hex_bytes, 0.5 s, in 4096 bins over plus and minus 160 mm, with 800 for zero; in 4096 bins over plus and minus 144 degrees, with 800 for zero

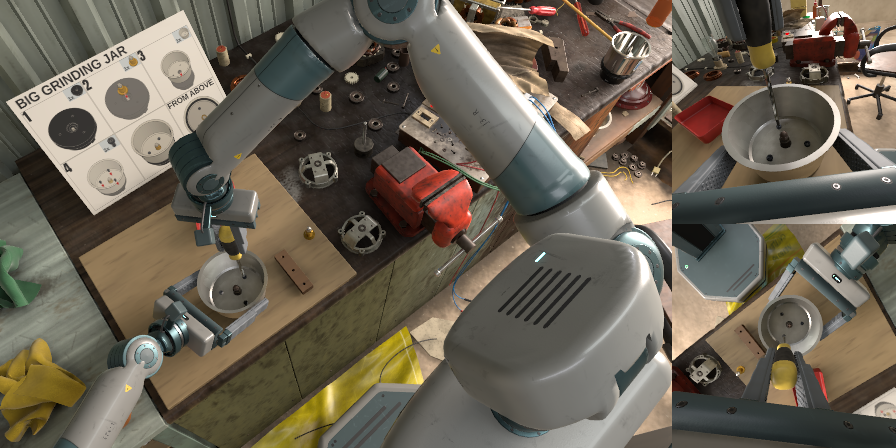R -191 869 432, 0 100 1, -99 0 12, 29. L -201 1011 404, 52 50 70, 80 0 -60, 122. Base. Camera 1080, 0 88 48, 100 0 0

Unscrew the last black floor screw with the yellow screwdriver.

8058038427FC7FD633FFD80080080080080080020C800800800
